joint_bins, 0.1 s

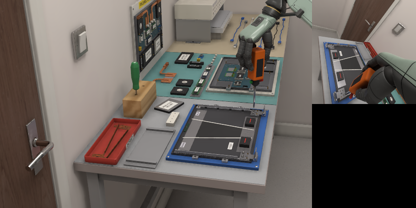R joints 60 -2 122 37 -106 -61, 358 -238 185, -1 1 -100, 96 28 -1, 35, tips 20 27 149, 30 82 150, 7 82 150, -13 51 67. Torso joints 839. Base. Camera 883 1237 753, -11 -90 -42, -99 14 -5

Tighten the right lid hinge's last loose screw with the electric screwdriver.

124 123 133 123 135 139 44 128 128 128 128 128 128 128 128 128 128 128 128 128 128 128 128
